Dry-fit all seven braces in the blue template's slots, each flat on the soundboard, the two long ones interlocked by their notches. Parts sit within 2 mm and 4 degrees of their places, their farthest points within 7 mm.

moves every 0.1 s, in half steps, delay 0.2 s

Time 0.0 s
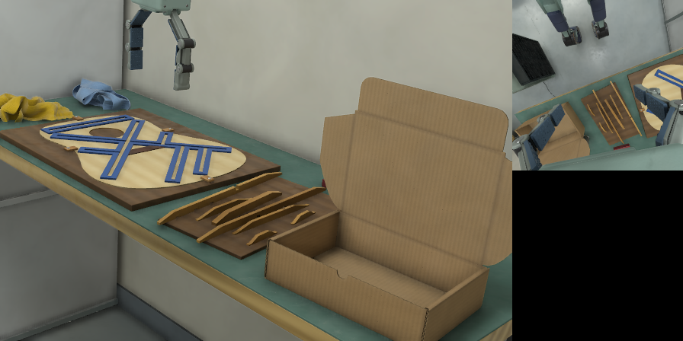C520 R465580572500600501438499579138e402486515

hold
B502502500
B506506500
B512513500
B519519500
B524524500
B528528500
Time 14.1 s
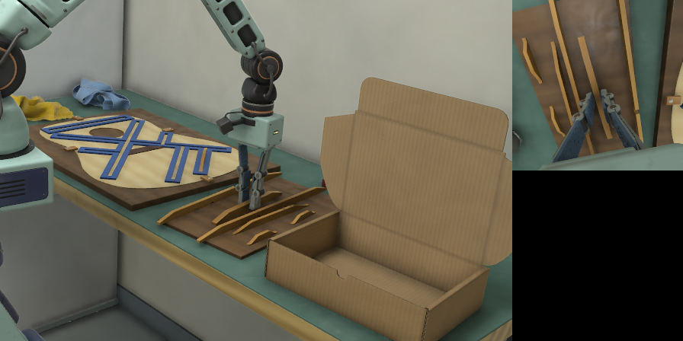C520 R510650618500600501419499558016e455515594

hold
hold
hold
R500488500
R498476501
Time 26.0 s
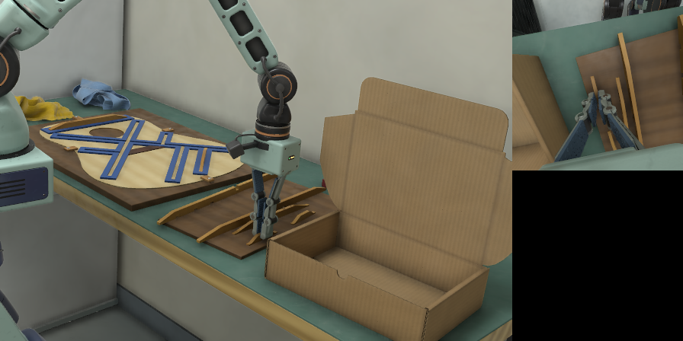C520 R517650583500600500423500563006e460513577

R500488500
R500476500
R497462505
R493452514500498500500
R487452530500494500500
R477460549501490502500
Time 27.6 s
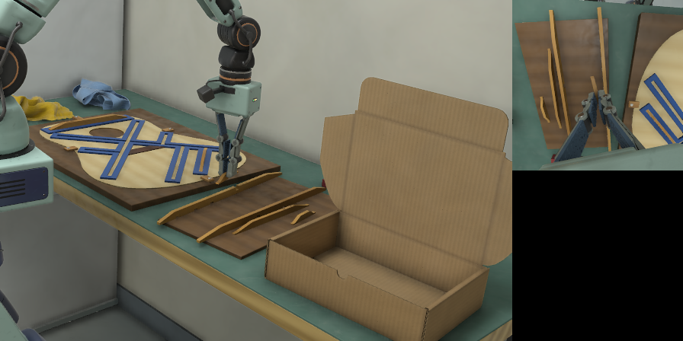C520 R496636627500600501410499544006e442505593

R453500599502486499500e481516543
R452502600502486499500
R455500597500486500500
R455500600501486502500
R453500602501484502500
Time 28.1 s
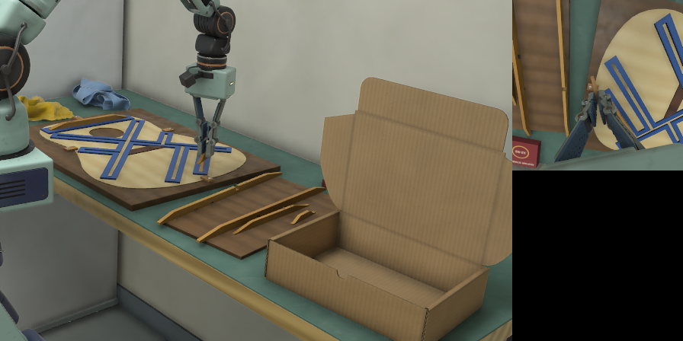C520 R483636655500600501405499531006e437509606

R452500600502486499500
R452500603502486499500
R452500603501486502500
R453502599501486502500
R453504596502486499500
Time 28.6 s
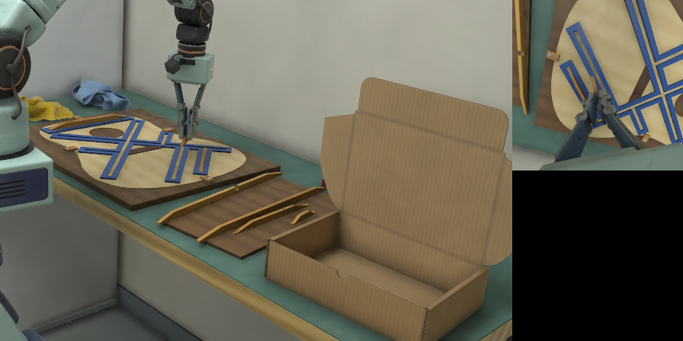C520 R470636683499600501402499518006e433518619

R457508590502486499500
R462516581503486500500
R475522559503490500500
R483524538502494499500
R490520519500496500500
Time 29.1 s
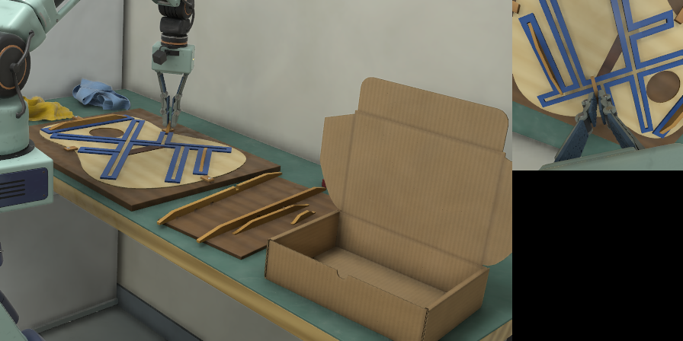C520 R458638708498600500400498504006e429533633

R498514507
hold
hold
R500500500
hold
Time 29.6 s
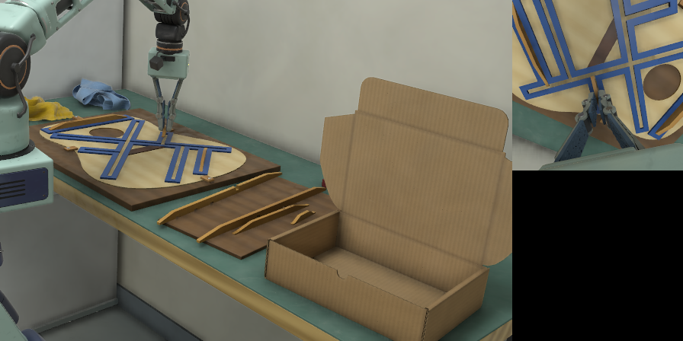C520 R455642713498600500400498501006e428540636

hold
R500504500
R499508498
R499512498
R499516498
R500518500
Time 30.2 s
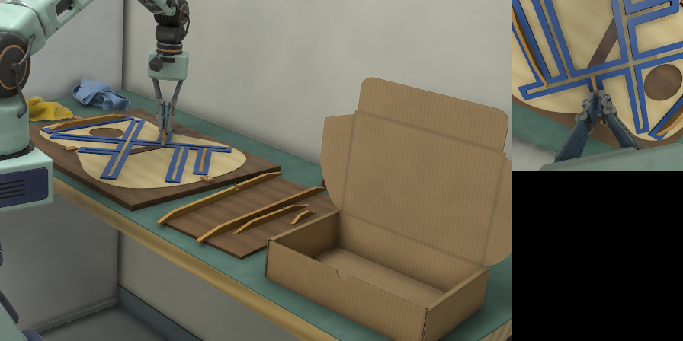C520 R455643713498600501400498501006e428540637

R500516500
R500510500
R500508500
hold
hold
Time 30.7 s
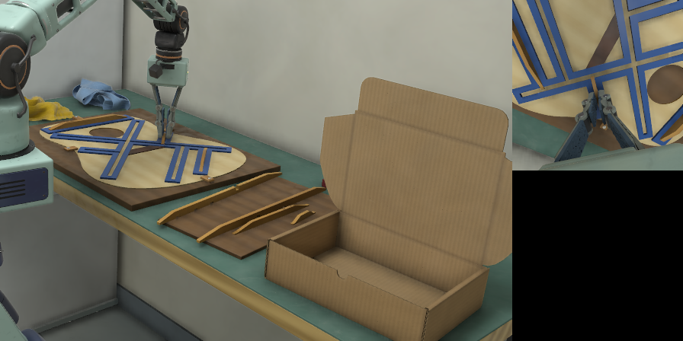C520 R455647713498600501400498501006e428542637

R500502500500500500513
hold
hold
hold
R501498502
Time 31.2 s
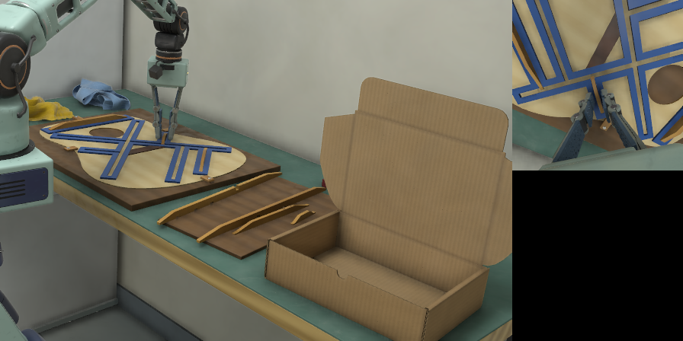C520 R455648713498600500400498501019e428542637

R501490502
R502480499
R503466495
R508460488500502500500
R522462473500506500500
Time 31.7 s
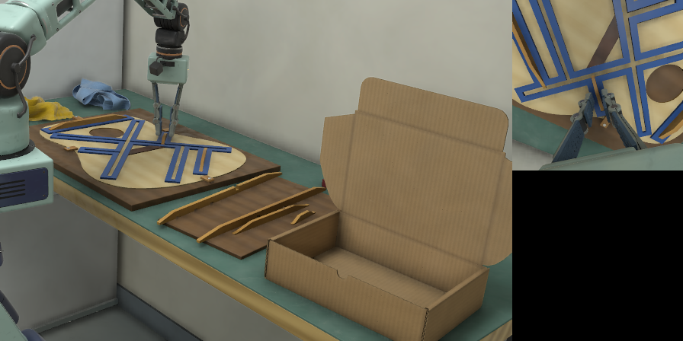C520 R455644713498600501400498501019e428541637

R536472456500510500500
R551486437500512500500
R562496425500512500500
R567500418500514500500
R568498417498514501500
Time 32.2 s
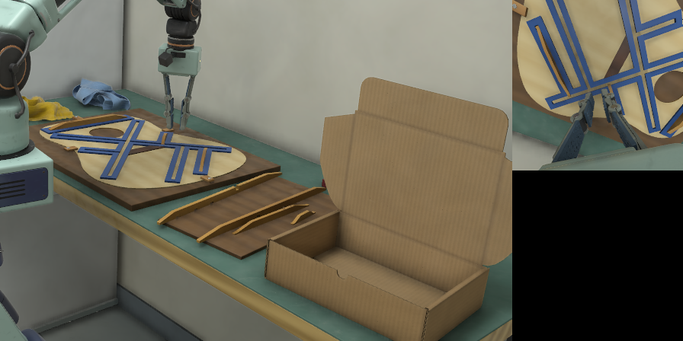C520 R465637701499600501400499509019e431530630

R570498416498514501500
R570500416500514500500
R568502414500514500500
R567500415499514498500
R570500413499514498500e522486468
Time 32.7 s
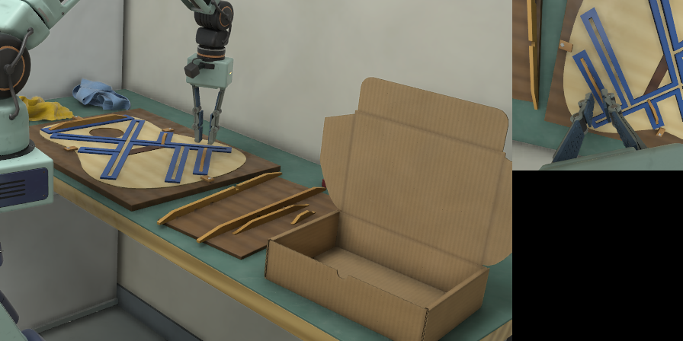C520 R484637678499600502403498522019e439521618

R570498413498514501500
R570500413498514501500
R570500416500514500500
R570500416499514498500
R570500416499514498500
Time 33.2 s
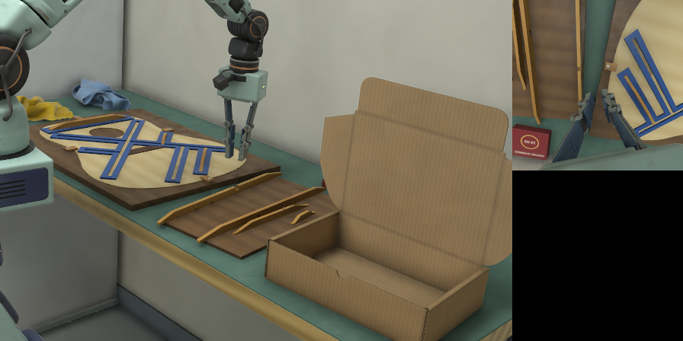C520 R503637654499600501406498535019e447518608

R568500414500514500500
R570500413500514500500
R568500417499514498500
R568502417499514498500
R562508422500514500500
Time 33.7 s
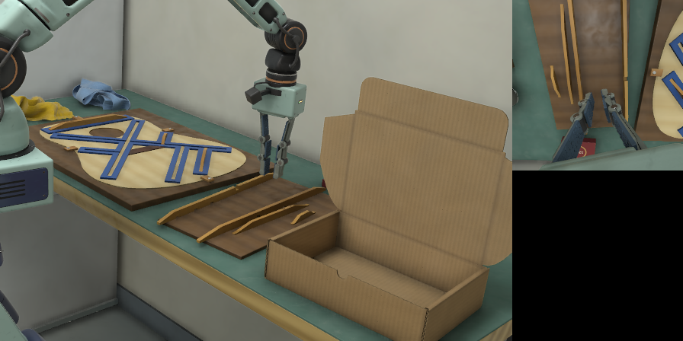C520 R523637631499600501412499548019e456519597

R554514432500514500500
R540520452499510498500
R528520468499506498500
R512518484
R505512493
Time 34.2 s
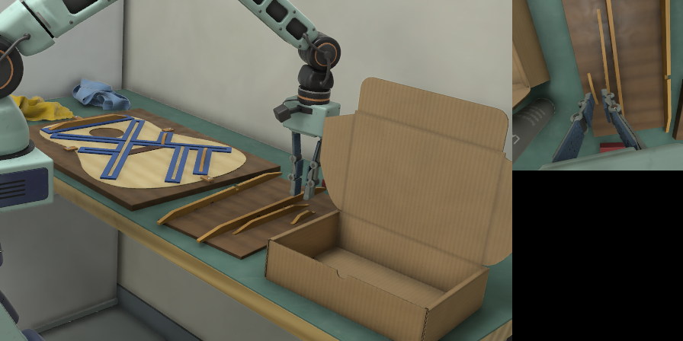C520 R536640613500600501418499557019e465524589

R500506500
hold
hold
R500500500
R500502500
R500508500
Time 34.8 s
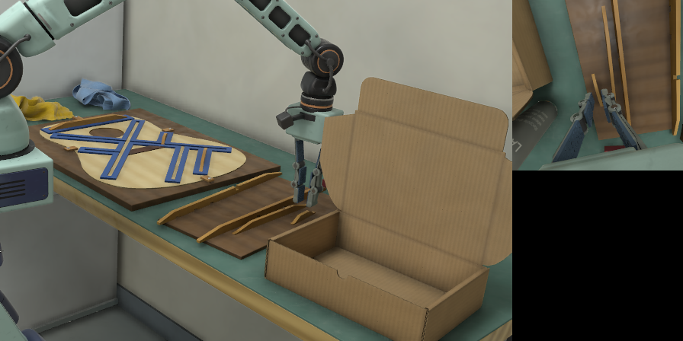C520 R538643611500600501418499558019e467526589

R500514500500502500500
R500520500
R500524500
R500522500
R500518500
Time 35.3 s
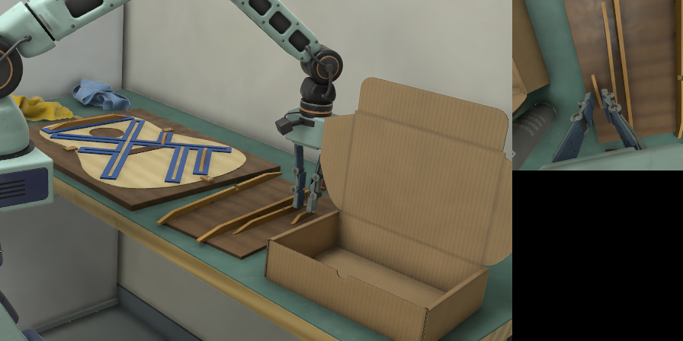C520 R538646611500600501419500559019e467528589

R500510500
R500506500
hold
hold
R500500500500500500481
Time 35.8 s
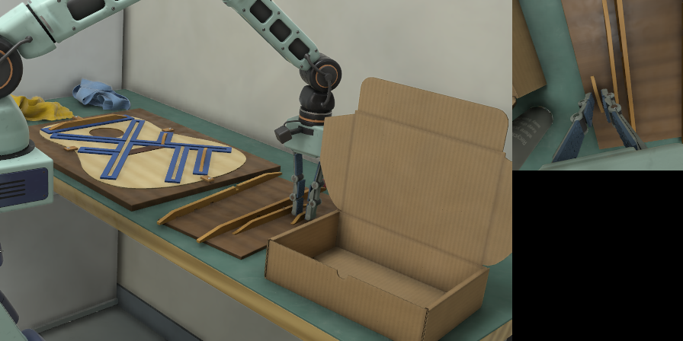C520 R538650611500600501419499559019e469530589

hold
hold
hold
hold
hold
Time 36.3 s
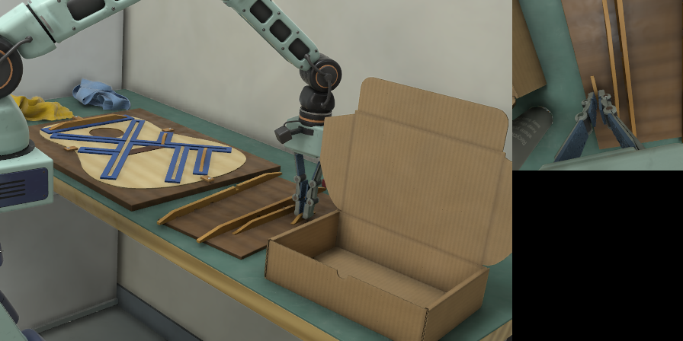C520 R538650611500600501419499559007e469530589

hold
hold
R500488500
R498476501
R494460502
R488452508500504500500
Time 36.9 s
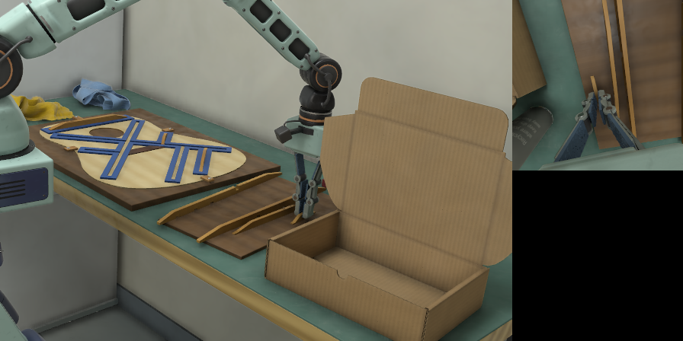C520 R538649611500600501419499559006e468529589

R472452516500508500500
R454458527500512500500
R438474538500516500500
R423488548498520501500
R415498552498520501500
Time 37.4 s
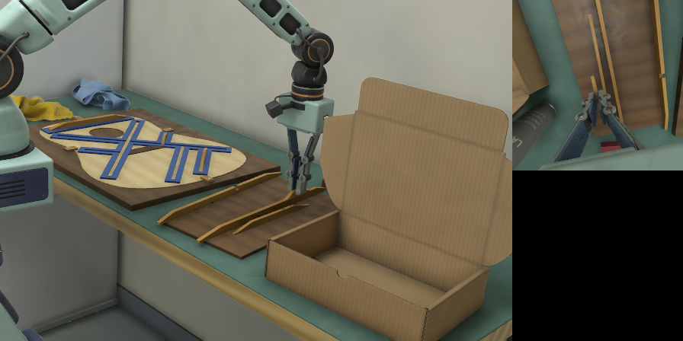C520 R534638614501600501421500562006e461520590

R411500553498520501500
R413500552500520500500
R410500555500522500500
R413500552500520500500
R411500553498520501500e448484532
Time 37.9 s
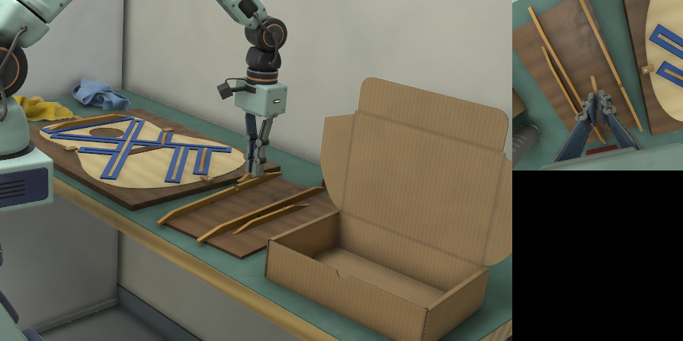C520 R509636629501600501436500577006e447511598

R414500553500520503500e448488532
R414500553501520502500e449488526
R411502553500520500500e450490522
R410500555498520501500e450492522
R411500553498520501500
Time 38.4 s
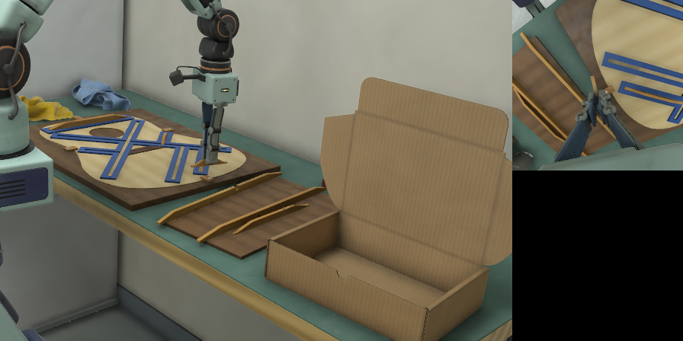C520 R485636644500600500452500588006e432506605

R413500552500520500500
R412500555501520502500
R412500555501520502500
R411500553501520502500
R410500555500520500500
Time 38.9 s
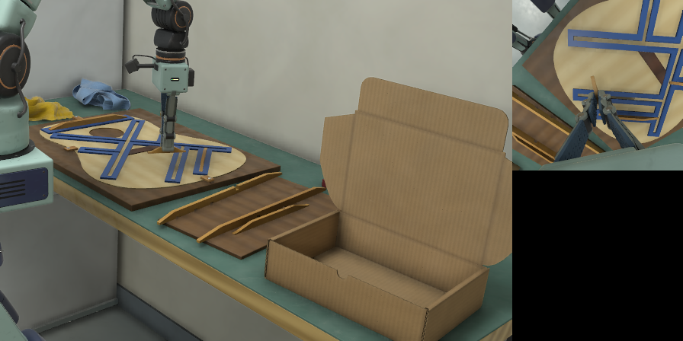C520 R460636659500600500470501595006e418504611

R411500553498520501500
R414504553500520503500
R420510548501520502500
R432516541500518500500
R448520532500514500500
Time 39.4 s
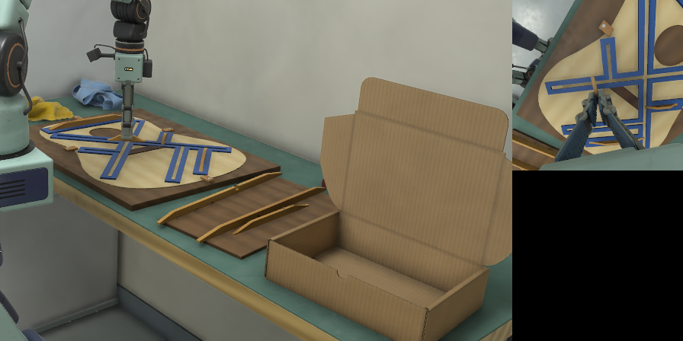C520 R435636674499600499489501599006e405506617

R466524522502510499500
R484520512503506500500
R495514504
hold
R500502500
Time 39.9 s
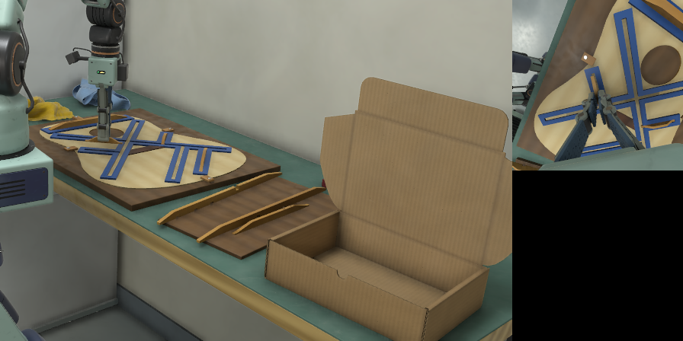C520 R423642681500600499501501600006e398511623

hold
hold
R500502500
R500506500
R499512498
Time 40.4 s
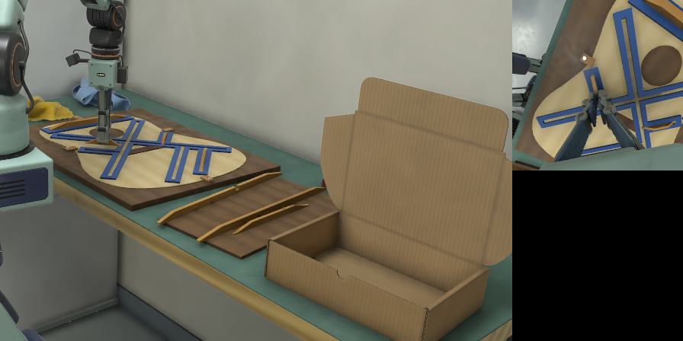C520 R423642681499600499501501600006e398511623

R499516498
R500518500
R501516502
R500510500
R500506500
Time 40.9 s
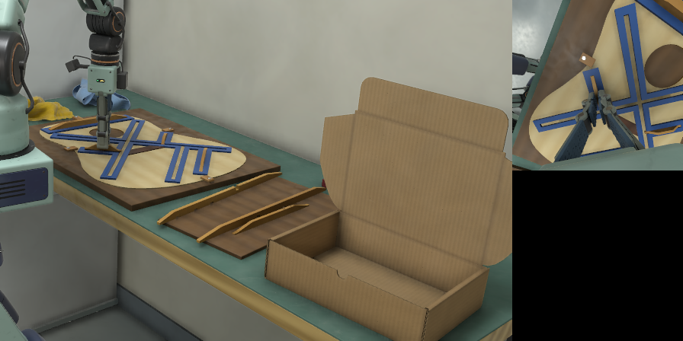C520 R423646681499600499501501600006e399513625

R500504500
hold
hold
R500502500500500500511
hold
hold
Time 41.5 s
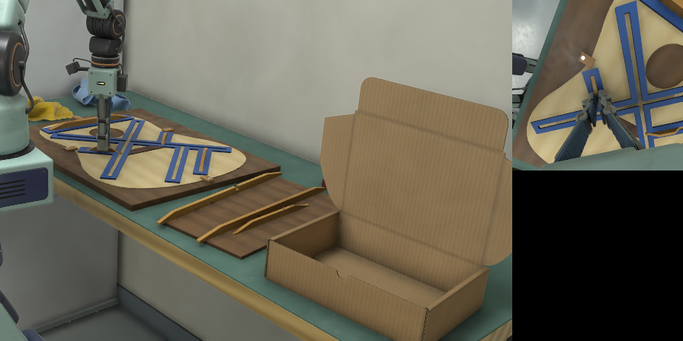C520 R423647681499600499501501600006e399513626

hold
R500494500
R500484500
R503472497
R506462495500498500500
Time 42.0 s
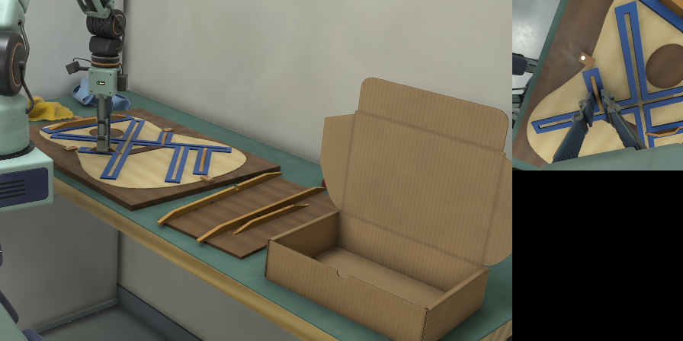C520 R423647681499600499501501600017e399513625

R518462487500494500500
R534468476500490500500
R554480461500486500494
R567490450500482500500
R576498442498480501500
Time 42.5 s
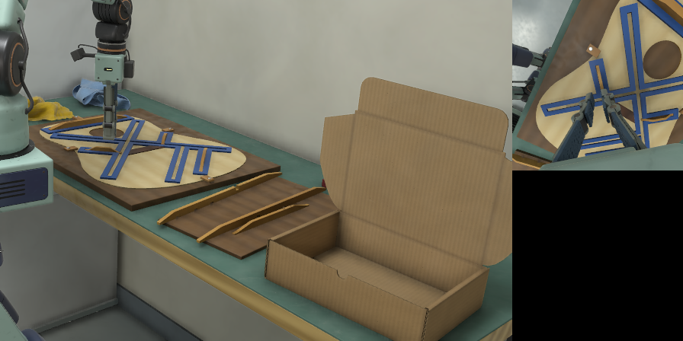C520 R427638678499600500497500600017e401508620

R582500439497480500500
R585500439499480498500
R585500437500480500500
R582500439500480500500
R581500441500480500500
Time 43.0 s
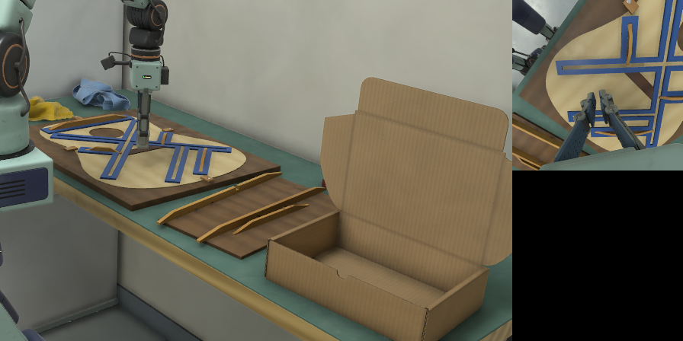C520 R450637661500600500477500597011e413504613

R582500439500482500500
R585500437499482498500
R582500439499480498500
R582502439500480500500
R585502439502480499500
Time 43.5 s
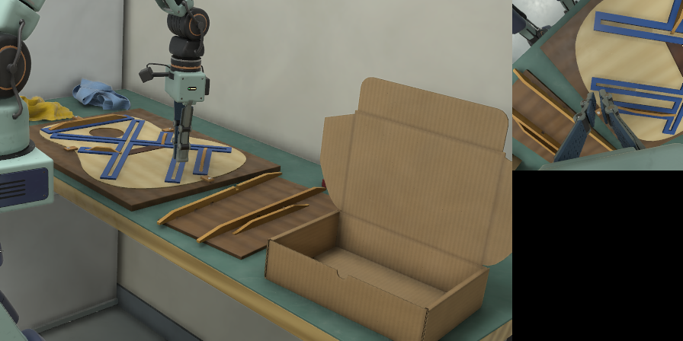C520 R473637644500600500459500591011e426503605

R584500438502480499500
R581498441500480500500
R582500439499482498500e541514480
R587500438499480498500
R582500439500480500500
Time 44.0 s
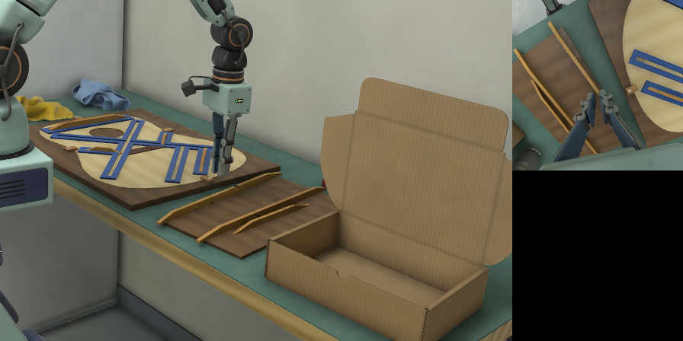C520 R496637627500600501442499582011e439505597

R579504442502482499500
R572510446502482499500
R558516457500484500500
R540520470500488500500
R524520485500492497500
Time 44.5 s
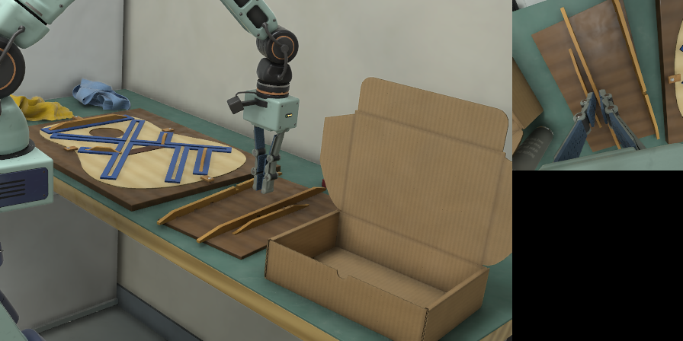C520 R518638611500600501429499570011e453511590

R510516494
R502510499
hold
hold
hold
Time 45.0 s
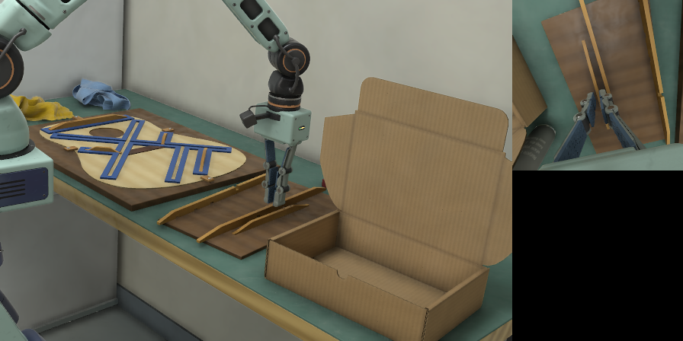C520 R522643608500600501425499566011e458515588

R500506500
R500514500
R500522500
R500524500
R500522500
R501518502
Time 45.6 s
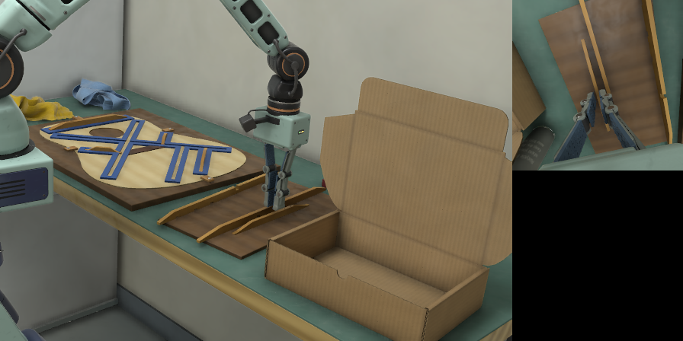C520 R522645608501600501425500567011e459516588

R500512500
R500506500
hold
R500500500498500501489
hold
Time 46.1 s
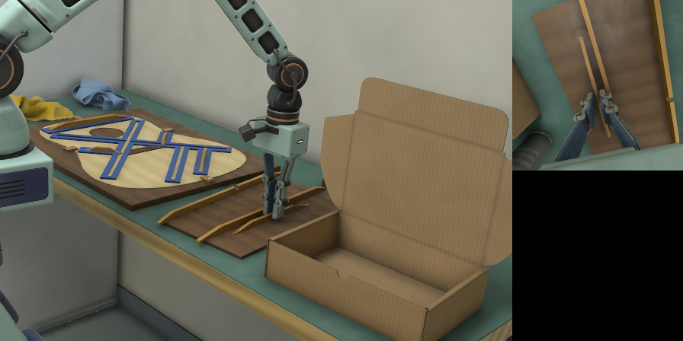C520 R522650608501600501425500567011e461519589

R500500500500500500500
hold
hold
hold
hold
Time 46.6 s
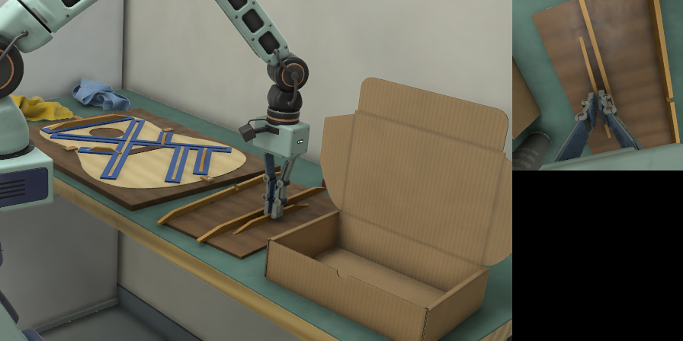C520 R522649608500600501425500567006e461519589

hold
R500490500
R498476501
R495460504500498500500
R492452509500496500500
R480454523500492500500
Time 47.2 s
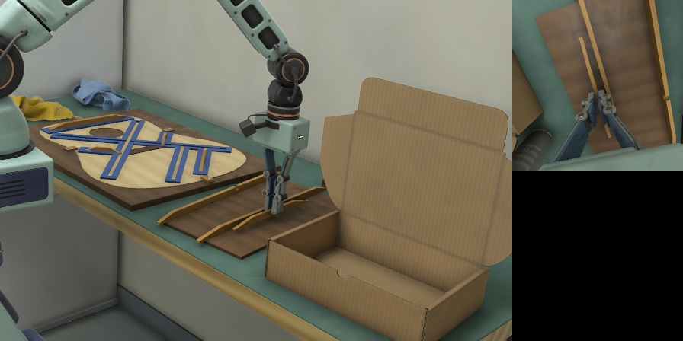C520 R522647608500600501425500567006e460517589

R467460539500486500500
R453474556498480501500
R444490567498478501500
R441498572500478500500
R438500575500478500500
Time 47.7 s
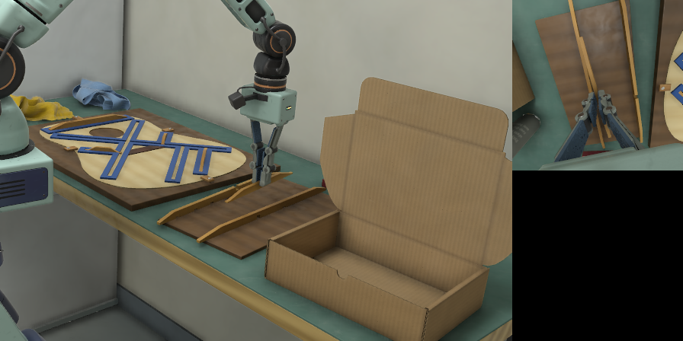C520 R514636618500600501417500556006e452510590

R436500576500478500500
R436500576501478502500
R436500576501478502500
R435500578500476500500
R436500576500476500500
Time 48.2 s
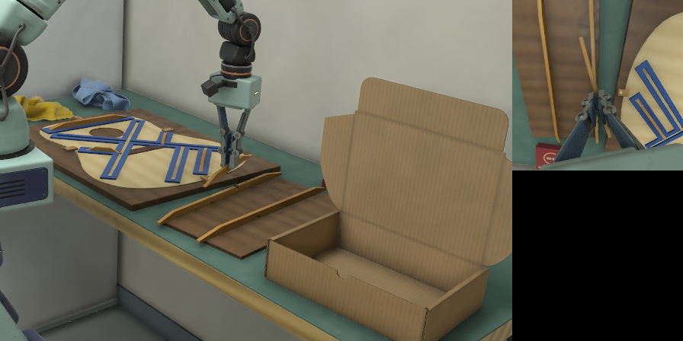C520 R496636639500600501407500538006e444508597

R438500575500478500500
R438500578501478502500
R438502575501478502500
R441508570502478499500
R449516560502480499500
